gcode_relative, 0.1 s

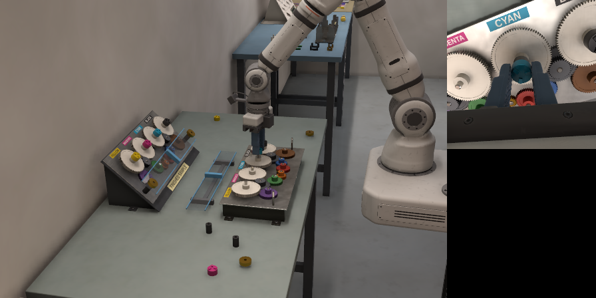R 488 58 105, 0 0 -100, -21 -98 0, 22. Base. Camera 105 1619 823, 28 -87 -41, -96 -29 -3

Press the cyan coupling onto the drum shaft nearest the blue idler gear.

G91 G1 X0.8 Y-0.7 Z-2.2 A0.0 B0.0 C0.0 S0.0
